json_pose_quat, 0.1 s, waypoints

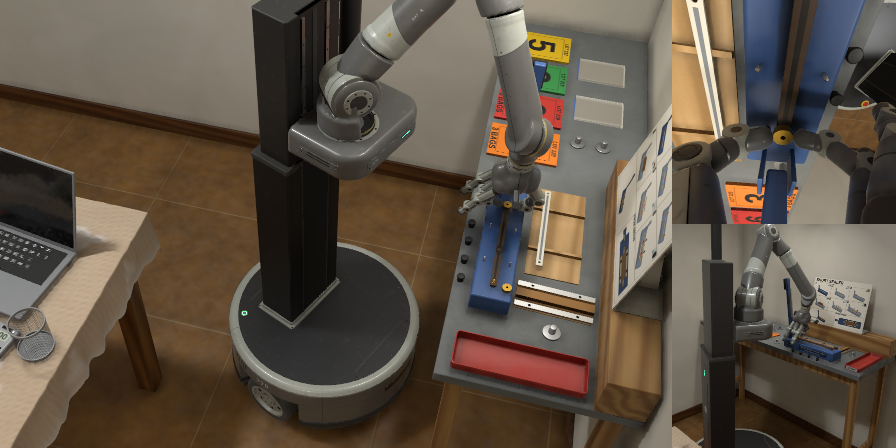R 434 161 71, -9 15 -98, -88 -47 1, 21, tips 0 -24 158, 30 106 171, 0 20 159, -30 105 172. Base. Camera 921 -1196 1495, -40 54 -74, 79 61 2
{"arm": {"position": [0.434, 0.161, 0.071], "rotation": [0.043, -0.854, 0.513, 0.078], "gripper": 0.021, "thumb": [0.000, -0.024, 0.158], "index": [0.030, 0.106, 0.171], "middle": [0.000, 0.020, 0.159], "ring": [-0.030, 0.105, 0.172]}, "base": [0.000, 0.000, 0.000]}

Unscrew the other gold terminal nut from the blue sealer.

{"arm": {"rotation": [0.055, -0.775, 0.625, 0.072], "gripper": 0.020, "thumb": [0.000, -0.023, 0.157], "ring": [-0.030, 0.105, 0.171]}, "base": [0.000, 0.000, 0.001]}
